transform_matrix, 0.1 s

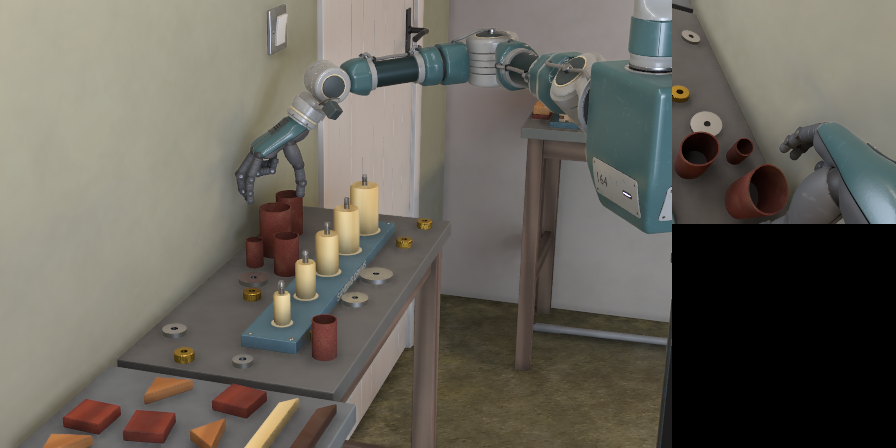R 513 -484 117, 0 0 -100, 100 3 0, 80, tips 15 -1 124, 24 94 126, 6 94 125, -10 40 66, -21 40 59. Base. Camera 896 1414 752, -24 -91 -34, -97 25 0
matrix: -0.029 1.000 0.001 0.513 1.000 0.029 0.001 -0.484 0.001 0.001 -1.000 0.117; gripper: 0.080; thumb: 0.015 -0.001 0.124; index: 0.024 0.094 0.126; middle: 0.006 0.094 0.125; ring: -0.010 0.040 0.066; little: -0.021 0.040 0.059
base: 0.000 0.000 0.000

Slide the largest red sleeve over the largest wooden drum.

matrix: -0.029 1.000 0.001 0.512 1.000 0.029 0.001 -0.484 0.001 0.001 -1.000 0.104; gripper: 0.071; thumb: 0.015 0.005 0.124; index: 0.024 0.089 0.125; middle: 0.006 0.089 0.125; little: -0.022 0.040 0.059
